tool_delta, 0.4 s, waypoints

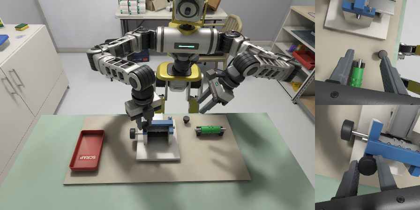R -39 514 414, 0 100 0, 86 0 51, 28. L 174 477 478, -50 87 -1, -2 0 100, 44. Camera 1498, 1 71 71, 100 -2 0

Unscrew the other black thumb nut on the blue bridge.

R501500501500500503510 L500500500500500500500
